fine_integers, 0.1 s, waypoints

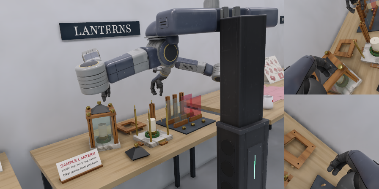R 571 -66 239, -1 0 -100, 98 18 -1, 39, tips 15 20 125, 23 73 125, 7 73 125, -10 40 66, -21 39 59. L 411 340 325, 0 -1 -100, -85 52 0, 62, tips 15 -8 125, 24 -85 125, 6 -85 126, -10 -40 66, -21 -39 60. Base. Camera -669 716 591, 86 -46 -23, -49 -87 -8
57114,-6598,23932,-20036,-24099,195,3867,1512,1974,12463,2322,7348,12532,664,7334,12487,-969,4025,6639,-2117,3913,5946,41146,34021,32516,15339,-27336,99,6227,1479,-793,12467,2394,-8511,12539,606,-8528,12554,-983,-4000,6607,-2093,-3933,5959,0,0,0

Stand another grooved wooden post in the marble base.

59617,-10304,23932,-19828,-24196,221,3910,1485,1961,12461,2324,7418,12529,667,7338,12489,-979,4005,6600,-2149,3861,5930,41057,34030,32590,15200,-27457,105,6218,1490,-738,12465,2392,-8529,12539,699,-8524,12553,-991,-3994,6585,-2130,-3935,5892,19,-35,-4
